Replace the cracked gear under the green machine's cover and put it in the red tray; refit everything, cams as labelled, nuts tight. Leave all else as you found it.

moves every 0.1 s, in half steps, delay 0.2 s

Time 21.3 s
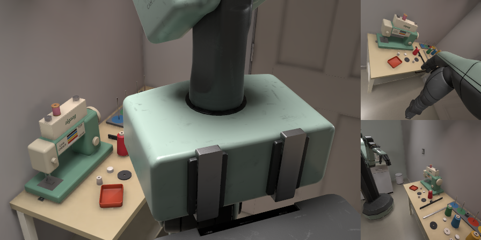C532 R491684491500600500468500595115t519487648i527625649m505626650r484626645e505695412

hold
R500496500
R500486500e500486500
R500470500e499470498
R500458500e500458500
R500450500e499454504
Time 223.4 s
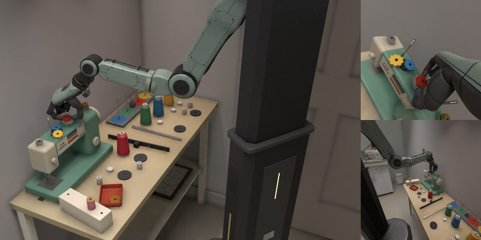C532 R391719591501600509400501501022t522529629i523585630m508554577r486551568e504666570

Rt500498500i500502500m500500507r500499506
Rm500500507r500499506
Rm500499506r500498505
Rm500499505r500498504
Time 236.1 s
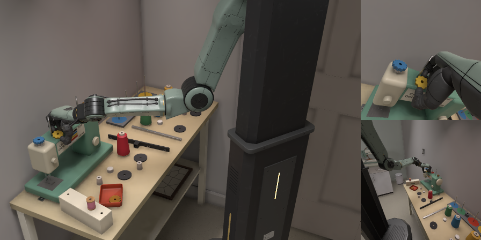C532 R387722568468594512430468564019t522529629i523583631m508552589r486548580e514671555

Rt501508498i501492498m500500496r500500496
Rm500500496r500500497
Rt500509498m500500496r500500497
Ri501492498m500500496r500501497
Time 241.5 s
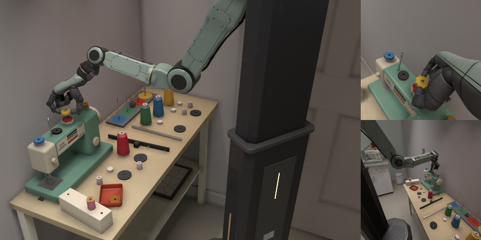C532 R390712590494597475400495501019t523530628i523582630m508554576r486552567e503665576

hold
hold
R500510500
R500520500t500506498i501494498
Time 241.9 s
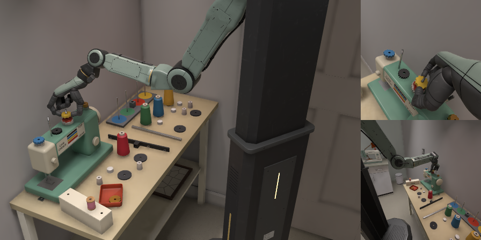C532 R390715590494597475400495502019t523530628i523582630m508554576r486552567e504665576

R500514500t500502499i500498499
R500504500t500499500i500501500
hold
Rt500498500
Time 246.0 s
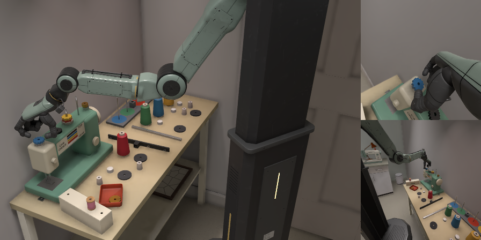C532 R374715554494600500400494500029t522523629i522590630m508553590r486549580e493661559

R500520500
R500516500
R500510500
hold
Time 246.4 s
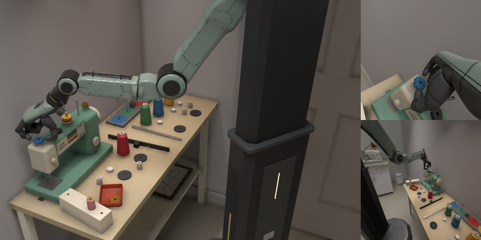C532 R374718554494600500400494500029t522523629i522590630m508553590r486549580e493661559

hold
Rt500502500i500499500
Rt501506500i501495500
Rt501509500i501492500
Rt500511500i501490500
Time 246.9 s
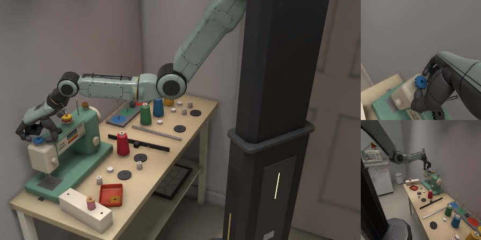C532 R373719554494600500400494500028t522524629i522590630m508553590r486549580e493661559

Rt500504500i500499500
Rt500499498i500498498m500500499r500500499
Rt501502497i501494497m500499496r500500496
Rt501505497i502492497
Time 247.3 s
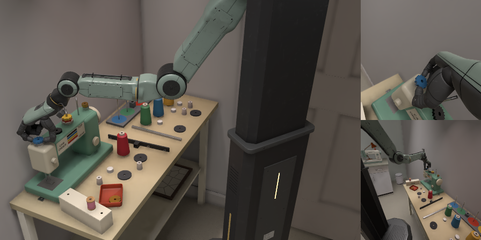C532 R373719554494600500400494500018t522531630i522584631m508553590r486549580e493661559

Ri501494498m500500496r500500496
Rt500509498i501492498m500500496r500500497
Rm500500496r500500497
Rt501508498m500500496r500501497
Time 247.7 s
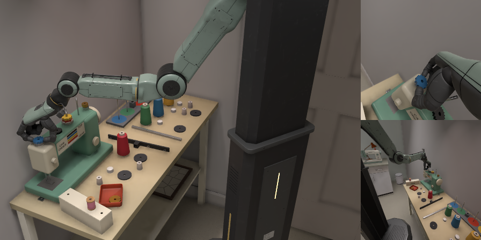C532 R373719554494600500400494500018t522530628i523582630m508552586r486549576e493661559

Rt501508498m500500496r500501497
hold
R500496500m500500496r500501497
R500490500
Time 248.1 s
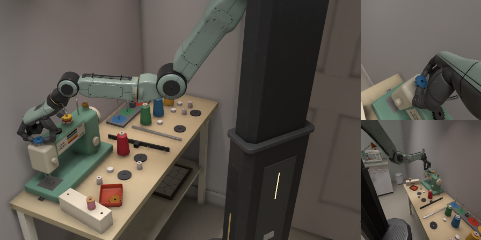C532 R373719554494600500400494500017t522531628i523582630m508552580r486549572e493661559

R500470500
R502452499m500502499r500501498
R502444499
R500442500
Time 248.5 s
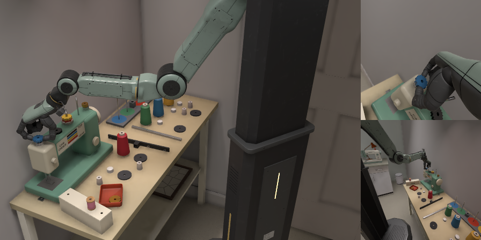C532 R373716554494600500400494500017t522531629i523582630m508552577r486550569e493661559

R498442501
R502446506499500498500
R512464526
R522482546
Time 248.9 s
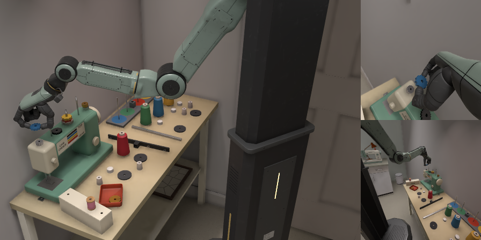C532 R373703554494600500400494500018t522531629i523582630m508554576r486551568e492660559

R530494558
R532498564
R532502564
R529502562
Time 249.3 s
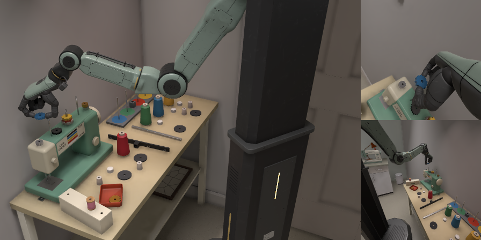C532 R378698563494600500400494500018t522531629i523582630m508554576r486551568e495662562

R529500562
R531502562
R532500564
R528506560
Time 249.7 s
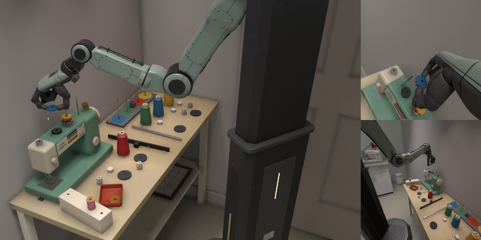C532 R385698577495600500400495500018t522531629i523582630m508554576r486551568e500664567

R517524543
R507542523
R501532510
hold
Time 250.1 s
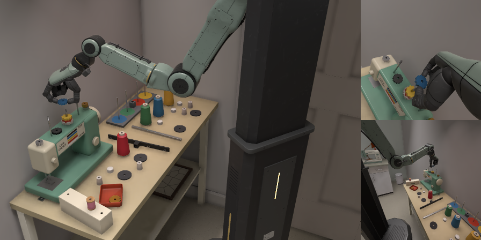C532 R390701590495600500400495500018t522531629i523582630m508554576r486551568e504666571

hold
hold
R502502499
R501506498
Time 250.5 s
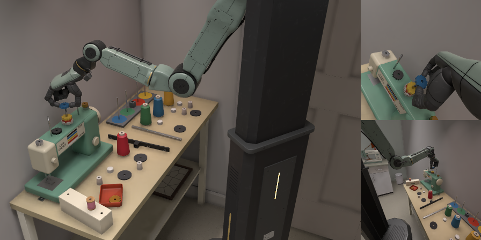C532 R390705591495600500400495500018t522531629i523582630m508554576r486551568e504666572

R501508498
R501508498
R500510500
R500512500
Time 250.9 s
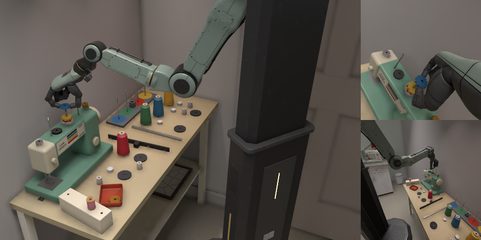C532 R391706591495600500400495500018t522531629i523582630m508554576r486551568e505666571

R500512500
R500510500
R500506500
hold
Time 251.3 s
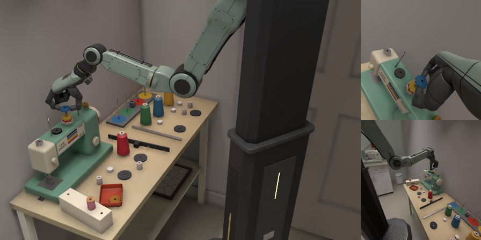C532 R391708590495600500400495500018t522531629i523582630m508554576r486551568e505666571

hold
hold
R500506500
R500512500
R500516500
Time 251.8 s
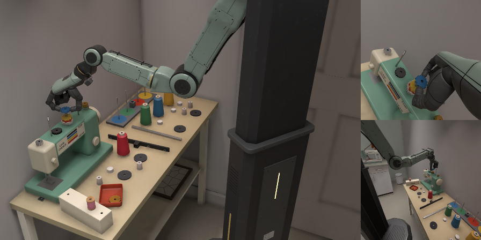C532 R391709590495600500400495500018t522531629i523582630m508554576r486551568e505666571

R500514500
R502514499
R502516499
R500512500
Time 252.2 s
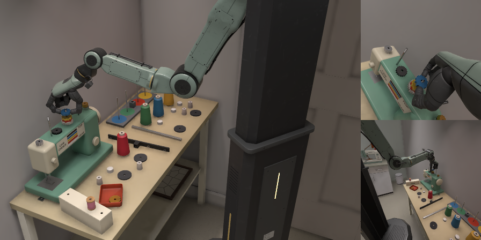C532 R391712590495600500400495500018t522531628i523582630m508554576r486551568e506667571

hold
hold
hold
hold
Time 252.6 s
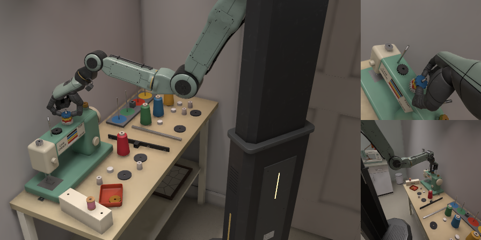C532 R391714591495600500400495500018t522531629i523582630m508554576r486551568e506667571

R500502500
R500504500t502506498i501494498
R500504500t500502499i500498499
Rt500499500i500501500
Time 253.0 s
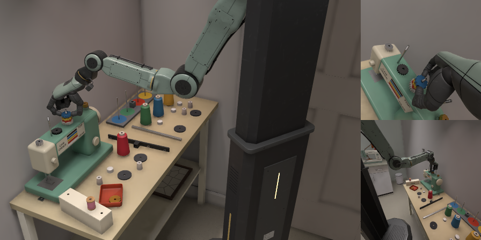C532 R391715591495600500400495500018t522531629i523582630m508554576r486551568e506667571

hold
Rt500499500
Rt500499500i500501500
Rt500496500i500503500
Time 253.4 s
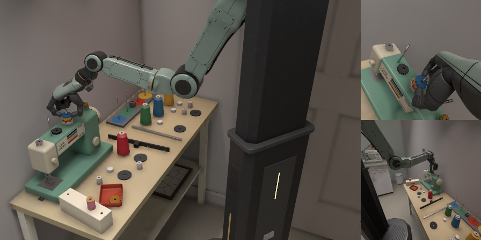C532 R391715591495600500400495500020t522530629i523584630m508554576r486551568e506667571

Rt499493500i499506500m500499504r500499503
Rm500500507r500498507
Rt500497500m500500507r500497508
Rm500500507r500498508
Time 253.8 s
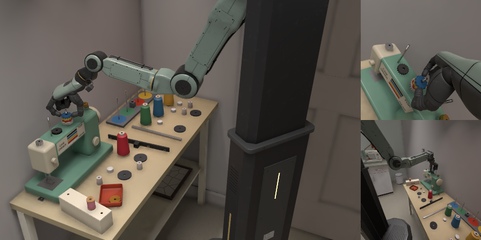C532 R391715591495600500400495500025t522526629i522587630m508554577r486551568e506667571

Rm500499506
Rm500499505r500500503
Rr500500502
Rm500500502
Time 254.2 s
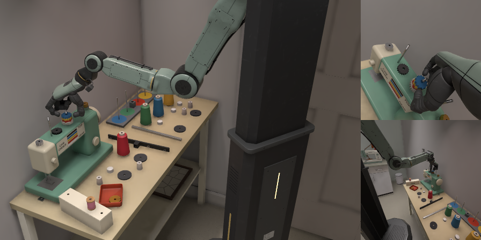C532 R391715591495600500400495500030t522523629i522590630m508553586r486548578e506667571

R500496500
R500482500
R499468496
R491476478
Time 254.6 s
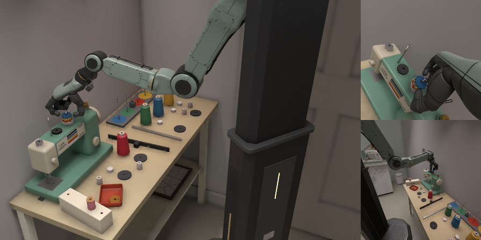C532 R391714591495600500400495500030t522523629i522590630m508553590r486548580e506667571

R481492458
R478500448
R478502448
R481512456
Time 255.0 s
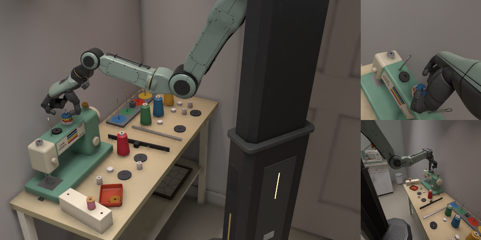C532 R388710584495600500400495500030t522523629i522590630m508553590r486548580e504666570

R486522469
R493534483
R499540496
R500526500
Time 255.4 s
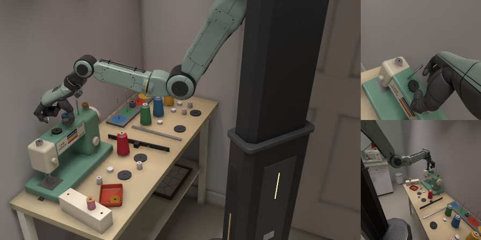C532 R384714576495600500400495500030t522523629i522590630m508553590r486548580e502665567

R500508500
hold
hold
R502510499
R500520500
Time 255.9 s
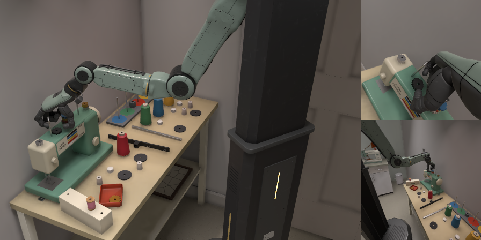C532 R384719575495600500400495500030t522523629i522590630m508553590r486548580e502665566

R500520500
R500514500
hold
R500502500
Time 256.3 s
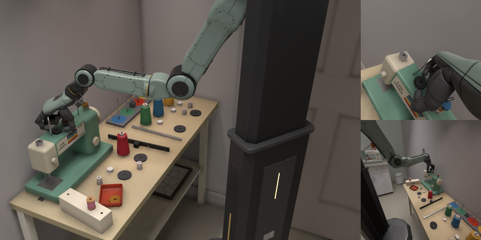C532 R384722575495600500400495500030t522523629i522590630m508553590r486548580e502665566

R500502500t500501500i500499500
Rt500505500i501495500
Rt500508500i501492500
Rt500511500i501490500
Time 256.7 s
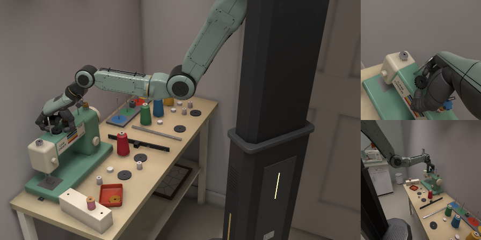C532 R384723575495600500400495500029t522523628i522589630m508553590r486548580e502665566

Rt500510500i500495500
Rt500500501i500499499
Rt501499499i501496498m500500498r500501498
Rt501502497i502492496m500499496r500500496
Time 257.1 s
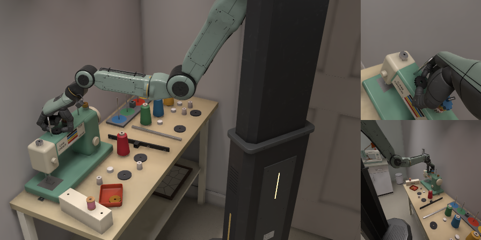C532 R384723575495600500400495500018t522531629i522583631m508553590r486548580e502665566

Rt501505498i502491497
Rt500508498i501491497m500500496r500500496
Rm500500496r500500497
Rm500500496r500500497
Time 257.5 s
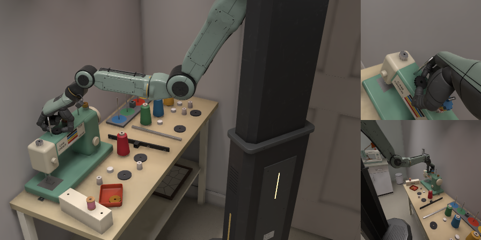C532 R384723575495600500400495500018t523530628i524581630m508552586r486548576e502665566

Ri502490497m500500496r500501497
hold
R500500500m500500496r500501497
R500498500
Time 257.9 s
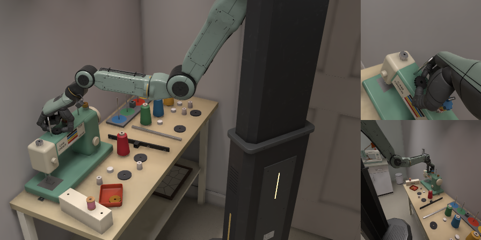C532 R384723575495600500400495500018t522530629i523581630m508552581r486549572e502665566

R500496500t501508497m500500497r500501497
R500492500
R500486500m500501498r500501498
R500480500
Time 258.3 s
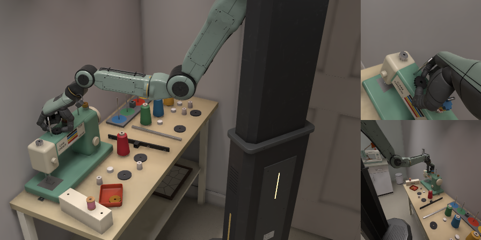C532 R384722575495600500400495500018t522530629i523581631m508552577r486550569e502665566

R500486500
hold
hold
R500476500
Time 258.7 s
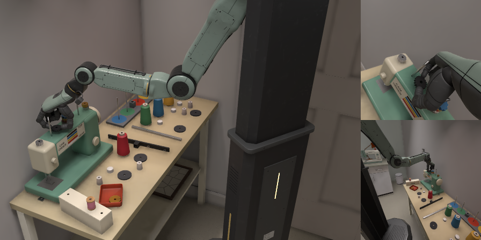C532 R384719575495600500400495500018t523530629i523581631m508553576r486551568e502665566

R500452500
R500442500
R501446502
R504456513
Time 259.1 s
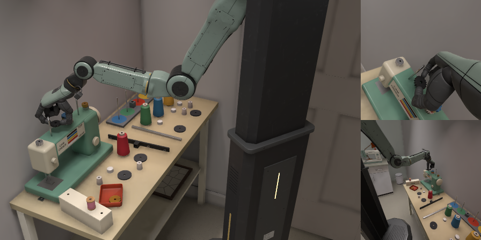C532 R384712575495600500400495500018t523530629i523581631m508553576r486551567e502665566

R510468526
R516482539
R521496550
R523502556
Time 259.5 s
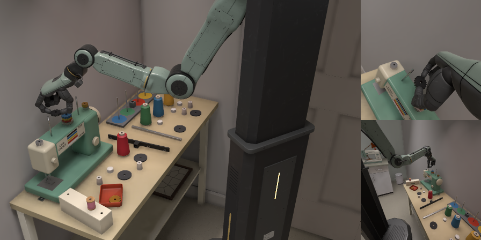C532 R386704579495600500400495500018t523530629i523581631m508553576r486551567e502665567

R522504552
R514502531
hold
R499500498502500499500
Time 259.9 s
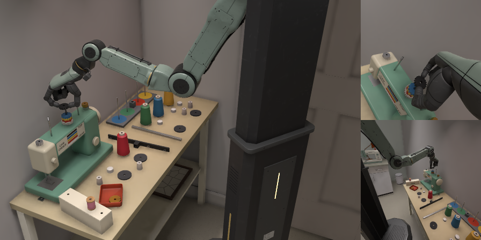C532 R390704591495600500400495500018t523530629i523581631m508553576r486551567e504666571

hold
R500502500
R502506499
R502510499
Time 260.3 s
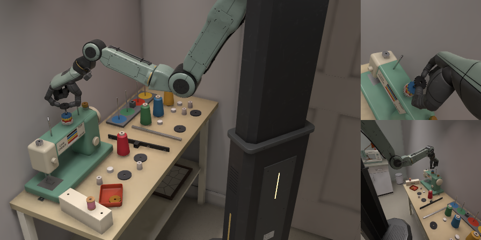C532 R390704591495600500400495500018t523530629i523581631m508553576r486551567e504666571

R500512500
R500512500
R500512500
R500510500
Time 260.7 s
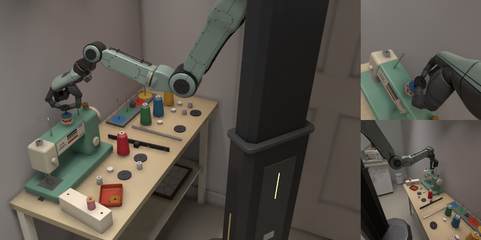C532 R391706591495600500400495500018t523530629i523581631m508553576r486551567e505666571

R500506500
hold
hold
hold
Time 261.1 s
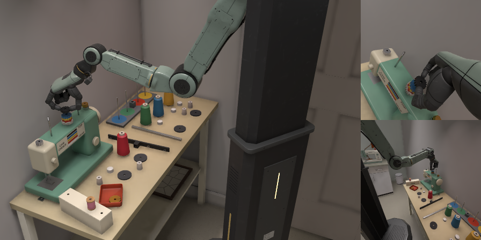C532 R390708591495600500400495500018t523530629i523581631m508553576r486551567e505666571

R502508499
R502516499
R500518500
R498516501
R500510500
hold
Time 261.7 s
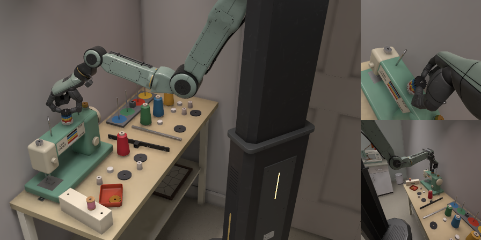C532 R391711591495600500400495500018t523530629i523581631m508553576r486551567e505666571

hold
R500500500
Rt500506498i500493498m500501500r500501500
Rt500502499i500498499m500501500
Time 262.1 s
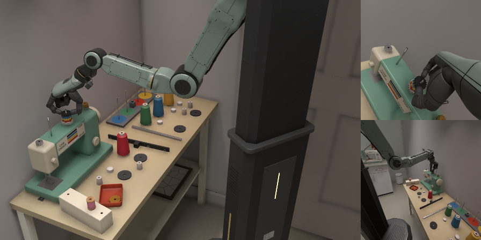C532 R391712591495600500400495500018t523530629i523581631m508553576r486551567e506667571

Rt500499500i501500500m500499500r500499500
Ri501501500m500499500r500499500
Rt500498500i500501500
hold
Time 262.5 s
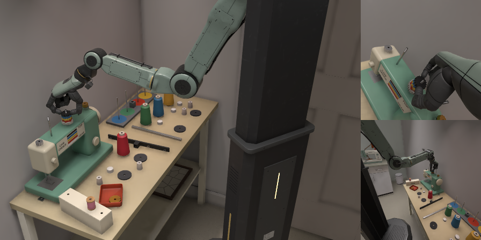C532 R391712591495600500400495500019t523530629i523582631m508554576r486551567e506667571

Rt500496500i499503500
Rt500493500i499507499m500500504r500499503
Rt499495500i499506499m500500507r500499506
Rm500498509r500499506
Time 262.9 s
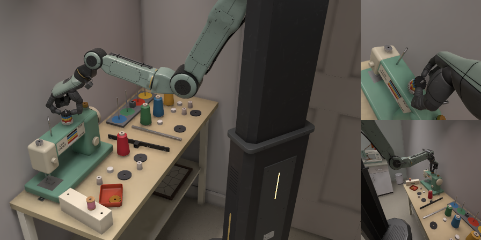C532 R390712591495600500400495500022t523528629i523584631m508553576r486550567e506667571

Rm500499508r500499507
Rt500501500m500500506r500499506
Rm500501504r500499505
Rr500500503
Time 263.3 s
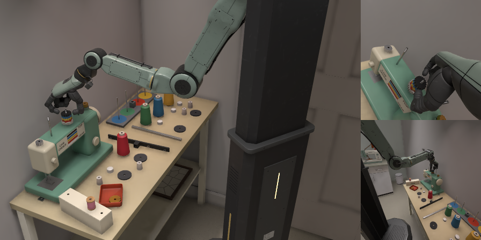C532 R391712591495600500400495500029t522523629i522589630m508551585r486549574e506667571

hold
R500496500m500500501
R500482500
R500464500
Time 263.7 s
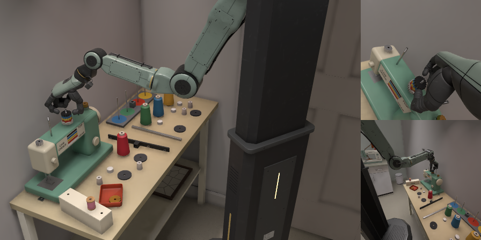C532 R391712591495600500400495500028t522523629i522590630m508552589r486548579e506667571

R500452500
R502446501t500502500i500498500
R504448507t500501500i500499500
R507456517t500503499i500497499m500500499r500500499
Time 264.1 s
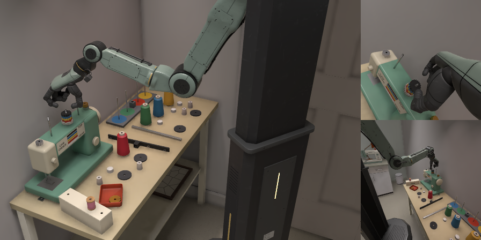C532 R390704591495600501400495500028t522523629i522590630m508552590r486548579e505666571

R515474537499504498500t500501500i500499500m500501500r500500501
R525490557499506496500t500501500r500500501
R530498566499506496500t500504499i500496499m500500498r500500499
R531500568501506496500t501500500i500500501m500499500r500500499
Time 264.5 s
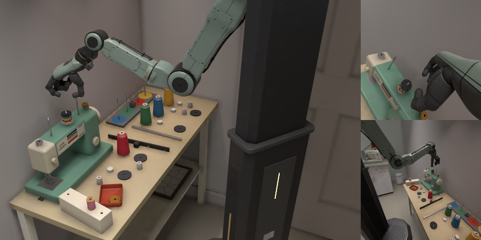C532 R393696597495600501400495502025t522526628i522587630m508553589r486548580e504665573

R530502564501506496500t500503499i500497499m500499499
R527502561501506496500t500499501i500500501m500500502r500500501
R523518548501504496500
R515536531499504498500
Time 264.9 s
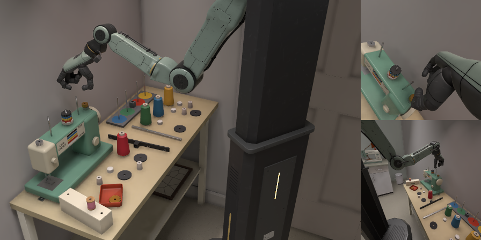C532 R400696611498600500400498506022t522528628i522585630m508552589r486548579e505665578

R508546514
R501548504
R500550500502500499500
R499548498
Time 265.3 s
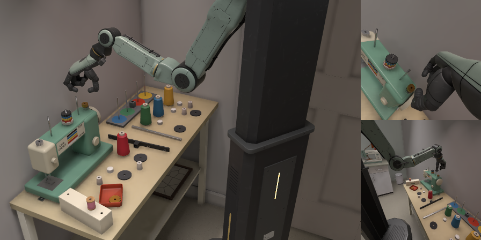C532 R403704617500600500400500509023t522527629i522585630m508552590r486548580e507666580

R499530498
R502510499
hold
hold
